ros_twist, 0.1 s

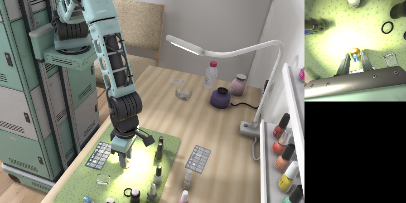R 604 -446 32, 0 0 -100, 1 -100 0, 30. Camera 837 -954 674, -24 77 -59, 94 33 5

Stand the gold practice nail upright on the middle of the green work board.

twist: {linear: {x: 0.000, y: 0.000, z: 0.000}, angular: {x: 0.00, y: 0.00, z: 0.00}}
gripper: {position: 0.030}
